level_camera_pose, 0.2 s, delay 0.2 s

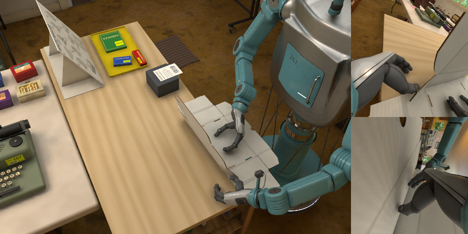R 181 1125 830, -75 57 -35, 38 -7 -92, 66, tips 12 6 124, 19 86 126, 4 89 125. L 174 1109 632, -21 47 86, 84 -36 41, 45, tips 16 -17 124, 21 -77 125, 5 -78 125. Base. Camera 1899, 0 76 65, 100 1 0
R545781457425557465538493408066t500500500i500500500m500500500 L543777408479547586584464541045t500500500i500500500m500500500 B500500500

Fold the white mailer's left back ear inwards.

R545783458425557466537494407068t502499500i502502499 L545775419468535588582464544046t499501501m499500500
